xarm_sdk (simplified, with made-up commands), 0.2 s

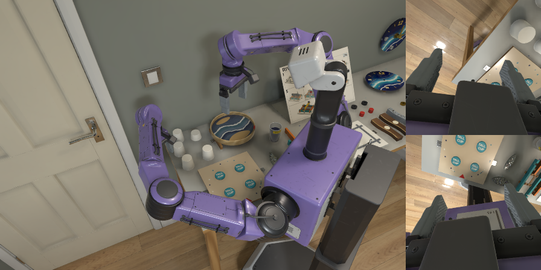R 361 -20 1243, 0 0 -100, 0 -100 0, 94. L 570 199 1030, 0 0 -100, -6 -100 0, 94. Base. Camera -99 624 1842, 51 -52 -69, -77 -63 -10
right.set_servo_cartesian([361.1, -20.3, 1243.0, 180.0, 0.2, 0.1])
right.set_gripper_position(850)
left.set_servo_cartesian([569.5, 199.1, 1030.0, 179.9, 0.0, -3.5])
left.set_gripper_position(850)
base.move(0.0, 0.0, 0.0)

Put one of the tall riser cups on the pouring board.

right.set_servo_cartesian([357.9, -21.1, 1244.0, 180.0, -0.1, 0.1])
left.set_servo_cartesian([567.0, 197.6, 1031.6, 180.0, -0.2, -3.5])
base.move(15.5, 0.2, 1.7)
